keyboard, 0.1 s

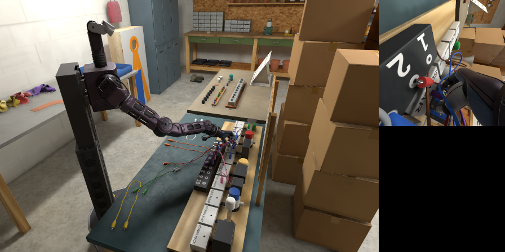R 239 776 1112, 59 62 -52, 64 3 77, 16, tips 13 20 105, 13 60 106, 5 36 62, -9 34 56, -18 33 50. Base. Camera 838, -1 50 87, 100 2 0

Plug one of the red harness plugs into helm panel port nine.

> a5 r6 w6
